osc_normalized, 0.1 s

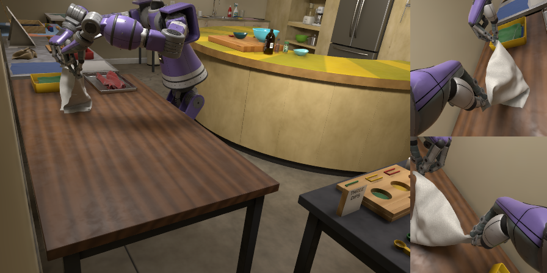R 547 76 1064, -1 1 -100, 90 44 0, 0, tips 14 36 126, 24 47 125, 7 50 126, -10 43 55. L 532 279 1065, 0 0 -100, -61 79 0, 0, tips 15 -40 125, 25 -49 125, 6 -49 125, -10 -44 55. Base. Camera 786 1631 1409, -50 -76 -41, -85 52 8

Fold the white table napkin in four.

[0.000, -0.007, 0.051, -0.004, 0.004, -0.049, 1.00, 0.000, 0.000, 0.000, 0.000, 0.000, 0.000, 0.000, 0.000, 0.000, 0.000, 0.000, 0.000, 0.012, 0.006, 0.052, 0.000, 0.001, 0.092, 1.00, 0.000, 0.000, 0.000, 0.000, 0.000, 0.000, 0.000, 0.000, 0.000, 0.000, 0.000, 0.000, 0.000, 0.000, 0.000]
